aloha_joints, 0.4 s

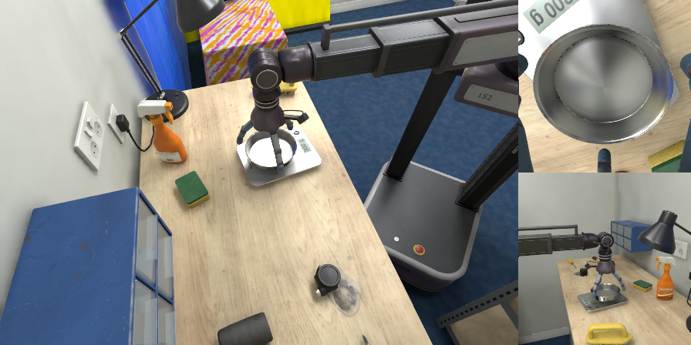R joints 49 118 118 0 -90 -39, 497 -508 67, 0 0 -100, 99 -17 0, 142, tips 0 -89 142, 77 44 143, -77 44 143. Torso joints 693. Camera 958 -187 693, -47 -38 -80, -54 84 -8
[0.848, 0.118, 0.118, -0.005, -1.573, -0.675, 1.00, 0.000, -0.089, 0.142, 0.077, 0.044, 0.143, -0.077, 0.044, 0.143, 0.693]

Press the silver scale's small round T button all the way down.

[0.848, 0.119, 0.119, -0.004, -1.573, -0.675, 1.00, 0.000, -0.089, 0.143, 0.077, 0.044, 0.143, -0.077, 0.045, 0.142, 0.713]
